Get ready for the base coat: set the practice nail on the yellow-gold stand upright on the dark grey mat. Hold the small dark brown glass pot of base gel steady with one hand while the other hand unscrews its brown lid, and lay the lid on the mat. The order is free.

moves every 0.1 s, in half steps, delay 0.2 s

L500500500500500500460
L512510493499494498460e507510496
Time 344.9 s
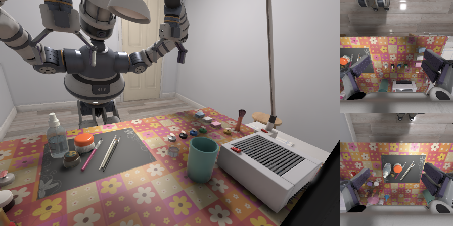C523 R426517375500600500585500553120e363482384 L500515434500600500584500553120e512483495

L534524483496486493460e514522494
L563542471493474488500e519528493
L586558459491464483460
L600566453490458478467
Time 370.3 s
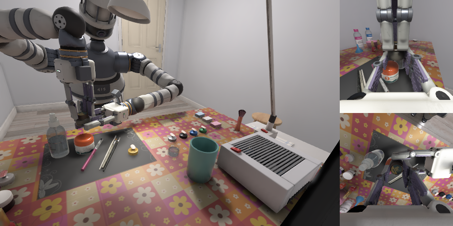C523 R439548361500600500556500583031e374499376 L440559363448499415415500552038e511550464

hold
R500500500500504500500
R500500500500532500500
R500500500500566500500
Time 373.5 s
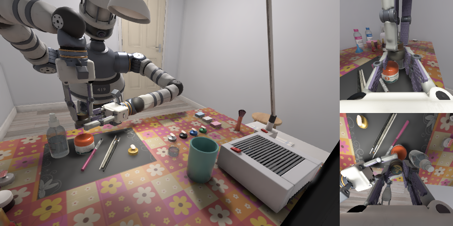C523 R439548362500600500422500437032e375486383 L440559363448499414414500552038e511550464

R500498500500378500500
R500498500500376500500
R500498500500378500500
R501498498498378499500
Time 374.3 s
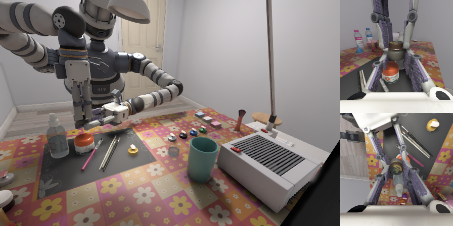C523 R439548362500600500571500430032e374493378 L440559363448499414414501552038e511550464

R500496500499376498500
R502496501501378498500
R500496500501388498500
R502496501500402500500 L500502500
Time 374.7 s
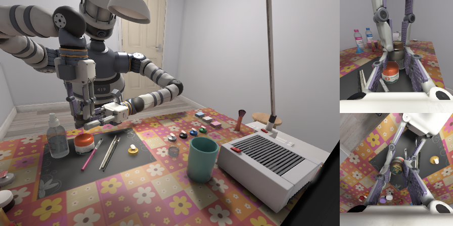C523 R439548362499600500600501503032e374496377 L440559363449499414414501551038e512550464

R500498500500438500500
hold
hold
hold
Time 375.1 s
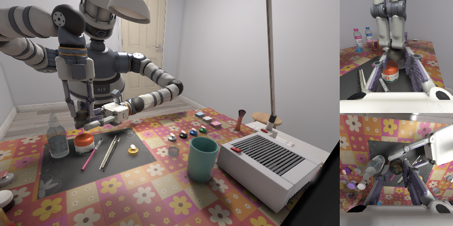C523 R439547361500600500581500559032e373498376 L440559363448500414414500552038e512550464

L500498500
R500496500
R500474500
R503452497500506500500
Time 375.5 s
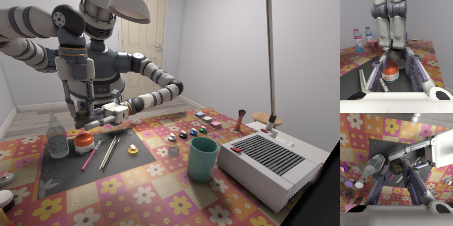C523 R439547361500600500577500563032e373499376 L440559363448500414414500552038e512549464

R510454482501526498500
R515476465501548496500
R518502455501562496500
R521516452501566496500
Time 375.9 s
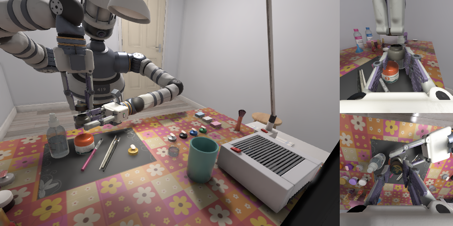C523 R439541361500600500579500561032e375496377 L440559363448500414414500552038e512549464

R519520451501568496500
R517522451499568496500
R511522451499568496500
R509522450497568495500
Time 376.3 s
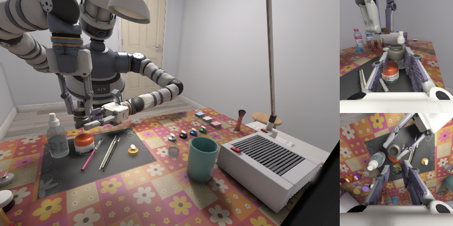C523 R443542352503600502598497521032e381497378 L440559363448500414414500552038e512549464

R505522449497568495500
R502522451497568495500
R496520451497568495500
R492520452497568495500
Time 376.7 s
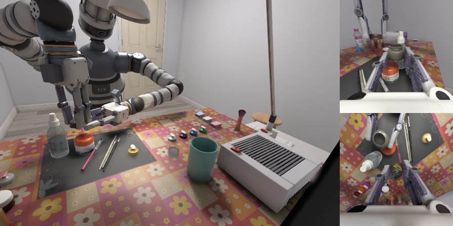C523 R445546342506600500597494477032e386500379 L440559363448500414414500552038e512549464

R488522450497568497500
R484522449497568497500
R482528451497566497500
R482536451497566495500
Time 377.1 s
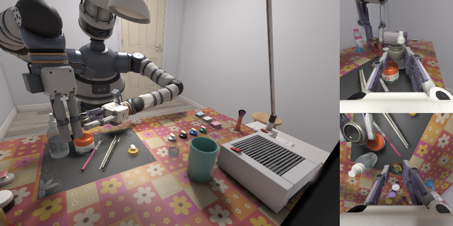C523 R444549334508600496580492441032e388504379 L440559363448500414414500552038e512549464

R482562457497556497500
R485586466497546497500
R491588481498526499500
R497570491499512498500
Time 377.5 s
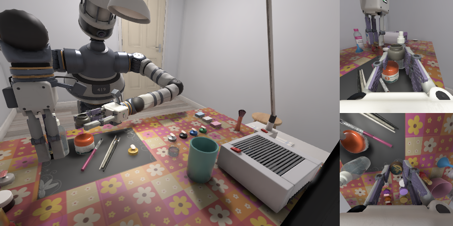C523 R440557324507599492544489411031e390508378 L440559363448500414414500552038e512549464

R501548498
R500532500
R500516500500500500500
hold
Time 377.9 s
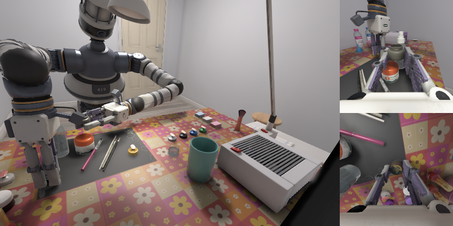C523 R439570322507599490532488406031e387514376 L440559363448500414414500552038e512549464

R500502500
hold
hold
R500502500500500500512
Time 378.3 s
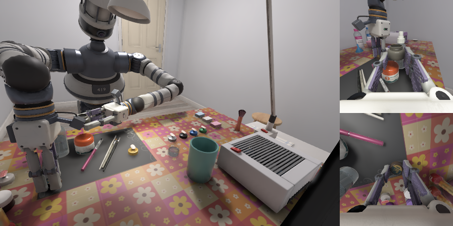C523 R439573322507599490532488406032e387515375 L440559363448500414414500552038e512549464

hold
hold
hold
hold
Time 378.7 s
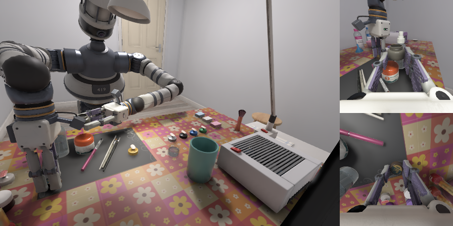C523 R439573322507599490532488406032e387515375 L440559363448500414414500552038e512549464

hold
hold
hold
R502474501
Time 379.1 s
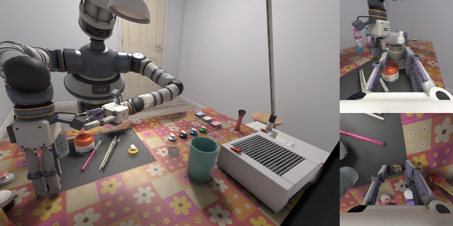C523 R439573322507599490532488406044e387515375 L440559363448500414414500552038e512549464

R507448506500504500508
R526430531502518501500
R545432558506536502500
R555436581508550502500
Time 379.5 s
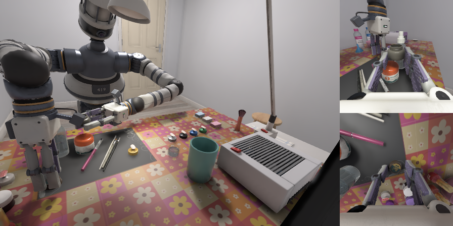C523 R439569322507599490532488406044e388514376 L440559363448500414414500552038e512549464

R546438591510558503500
R523440597510560503500e489442515
R502442599510562501500
R476440599510562501500
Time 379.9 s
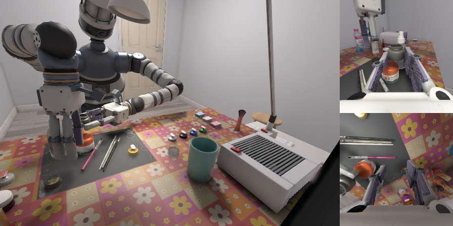C523 R447558333504600492508491401052e392506380 L440559363448500414414500552038e512550464

R457446596510560501500
R449472579510550501500
R452504561508538500500
R469530534506522500500
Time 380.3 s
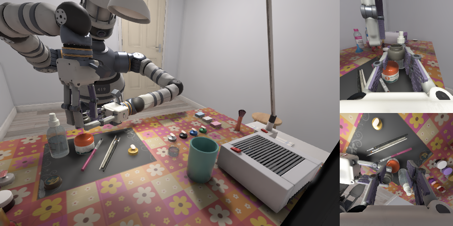C523 R445545353500600496464496407052e383493381 L440559363448500414414500552038e511550464

R487540515
R497540503
R500530500
R498516499
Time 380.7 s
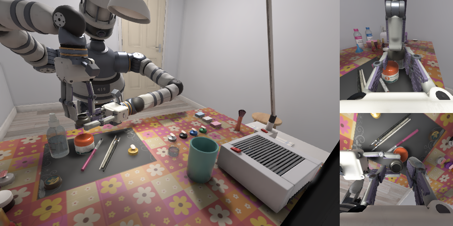C523 R439548361500600499448499414052e373491379 L440559363448500414414500552038e511549464

hold
hold
hold
R500500500502500501479
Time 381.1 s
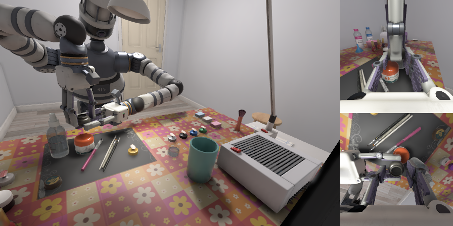C523 R439552361500600499448500414052e373493378 L440559363448500414414500552038e512549464

hold
R502500501500500500500
hold
hold
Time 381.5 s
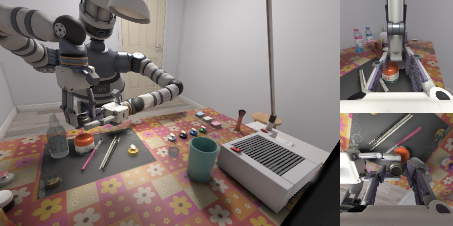C523 R439552361500600500448500414052e374493378 L440559363448500414414500552038e511549464

hold
hold
hold
hold
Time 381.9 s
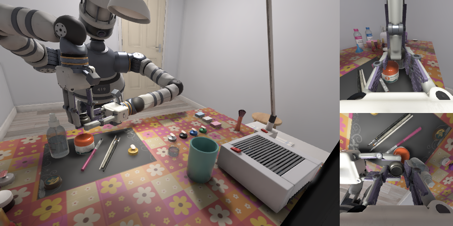C523 R439552361500600500448500414039e374493378 L440559363448500414414500552038e512550464

R500500500500500500490
hold
hold
hold
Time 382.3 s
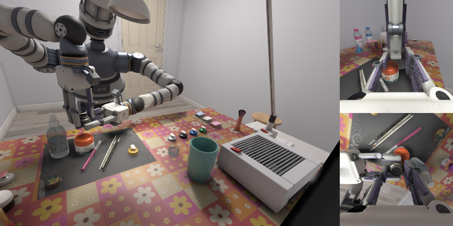C523 R439552361500600500448500414038e374493378 L440559363448500414414500552038e512549464

hold
hold
L500500500500500500518
hold
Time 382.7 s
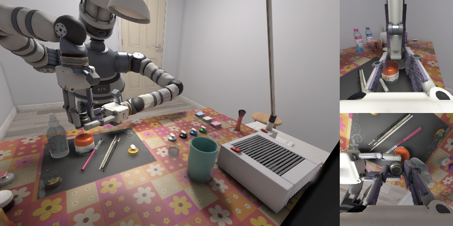C523 R439552361500600500448500414038e374493378 L440559363448500414414500552038e512550464

hold
hold
hold
hold
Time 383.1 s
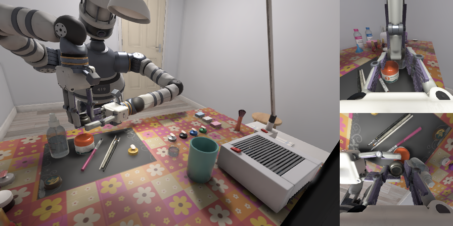C523 R439552361500600500448500414038e374493378 L440559363448500414414500552055e512550464

hold
hold
L511500520
L525498543
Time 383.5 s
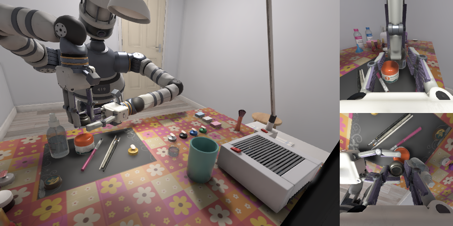C523 R439552361500600500448500414038e374493378 L440559363448500414414500552056e512550464

L545496572e540500575
R502498499 L554488585e544498595
R513492483500502500500 L552472585
R525482459500504500500 L543456572
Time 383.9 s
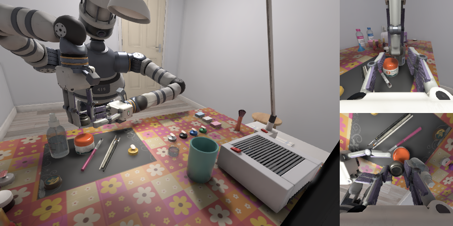C523 R439552361500600500448500414038e374493378 L444559370449500414414500551056e516549471

R528476427500508500500 L530456553
R520480406498510499500 L521462535
R496516409498508499500 L512472522
R476556426496506499500 L509478513
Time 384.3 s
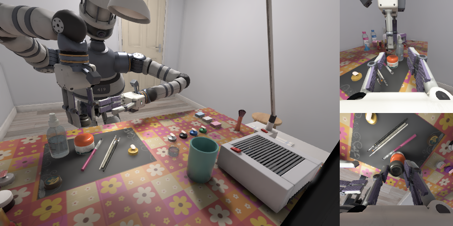C523 R442550357500600501447501415038e380495379 L452553383449500414414500551056e523543487

R474588455 L504488507
R486594477498502499500
R496584493
R499564498
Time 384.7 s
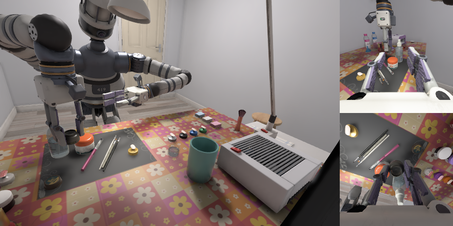C523 R440557340500600501443501418038e384502378 L454548387449500414414500551056e524539490

R498542499
R500528500
R500514500
R499506502
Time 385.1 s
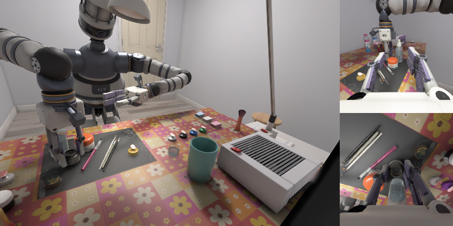C523 R440570339500600500443500418038e383508375 L454548387448500414414500552056e524540490

hold
hold
hold
R500502500500500500511
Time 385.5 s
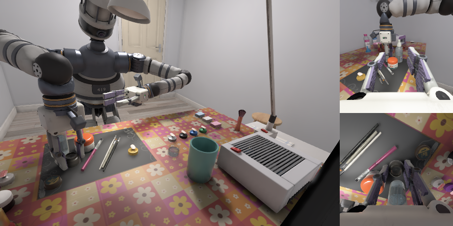C523 R440572340500600500443500418038e383508375 L454548387448500414414500552056e524540491

hold
hold
hold
hold
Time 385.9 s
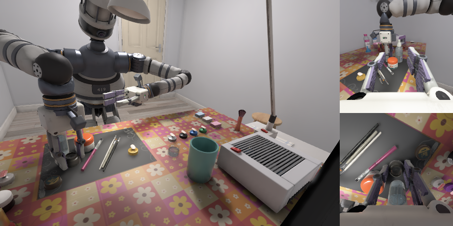C523 R440572340500600500443500418038e382508375 L454548387448500414414500552056e524540491

hold
hold
hold
R500480500
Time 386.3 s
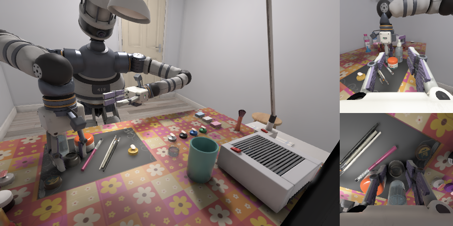C523 R440572340500600500443500418050e382509375 L454548387448500414414500552056e524540490

R500458500
R500436500
R500426500
R500412500
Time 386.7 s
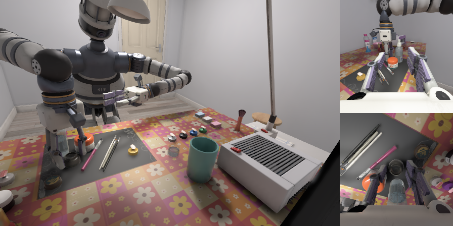C523 R440569340500600500443500418050e382507375 L454548387448500414414500552056e524540490

R500406500
R500416500
R500438500
R500466500
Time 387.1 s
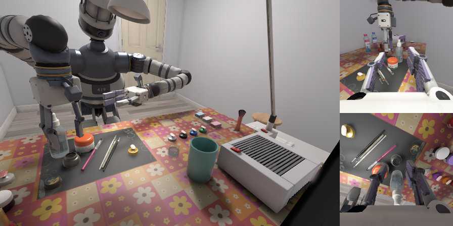C523 R440553339501600500442500418050e384501378 L454548387448500414414500552056e524540491

hold
hold
hold
hold
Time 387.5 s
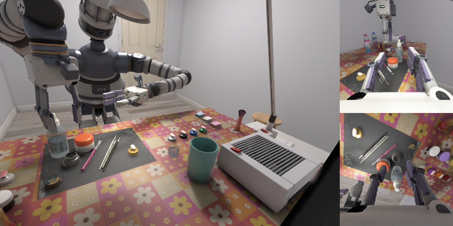C523 R440545340500600500443500418049e387498380 L454548387448500414414500552056e524540490

hold
hold
hold
hold
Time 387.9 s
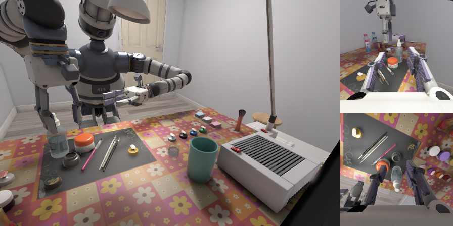C523 R440545339500600500443500418050e387498380 L454548387448500414414500552056e524540491

hold
hold
hold
hold
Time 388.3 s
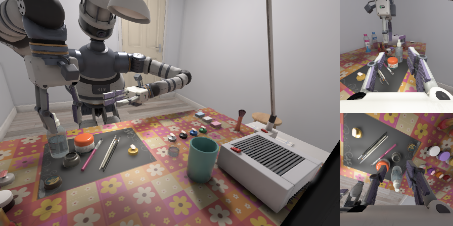C523 R440545339500600500443500418050e387498380 L454548387448500414414500552056e524540491

hold
hold
hold
hold
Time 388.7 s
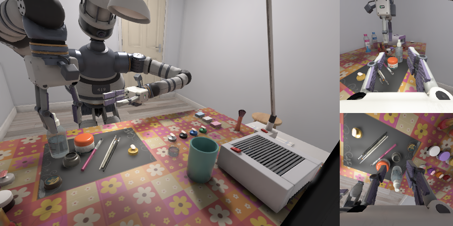C523 R440545339500600500443500418050e387498380 L454548387448500414414500552056e524540491

hold
hold
hold
hold
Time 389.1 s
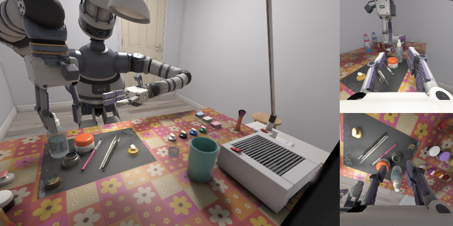C523 R440545339500600500443500418050e387498380 L454548387448500414414500552056e524540491

done
